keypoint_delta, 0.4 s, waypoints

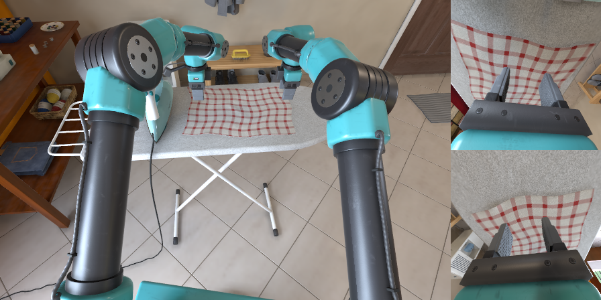R 226 538 736, 0 100 0, 1 0 -100, 55. L -98 541 735, 0 100 0, 0 0 100, 55. Camera 1497, 0 77 64, 100 0 0

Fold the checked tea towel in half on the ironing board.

R513565492502500501498500501 L498564494505500498493499498
